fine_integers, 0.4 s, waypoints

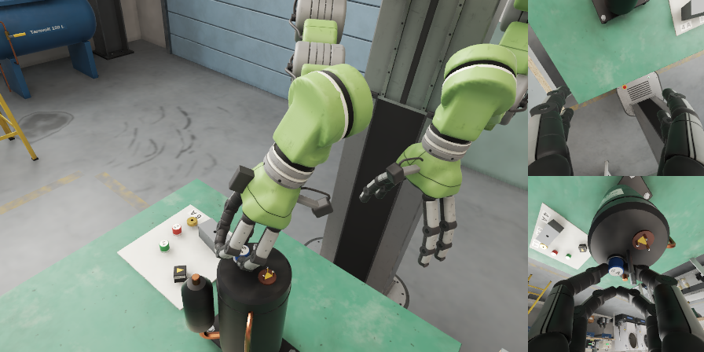R 585 21 253, 31 -30 -90, 70 72 0, 16, tips 19 -16 145, 18 16 146, -18 6 142, -18 -6 142. L 342 180 237, 7 -9 -99, -41 -91 5, 126, tips 18 74 147, 18 -74 147, -18 -74 147, -18 74 147. Base. Camera 835 269 659, -62 -49 -61, -65 76 5
58541,2110,25303,10269,25212,-2246,1618,1881,-1579,14544,1842,1639,14590,-1842,604,14244,-1842,-609,14244,34223,17974,23661,30029,-6367,1310,12610,1842,7401,14657,1842,-7408,14653,-1842,-7408,14653,-1842,7409,14653,0,0,0

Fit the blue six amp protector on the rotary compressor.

58551,2098,25431,10204,25234,-2265,1758,1882,-1696,14554,1842,1766,14610,-1842,725,14247,-1842,-730,14247,34230,17997,23650,30041,-6372,1316,12610,1842,7402,14656,1842,-7410,14652,-1842,-7410,14652,-1842,7410,14652,-21,-47,-1
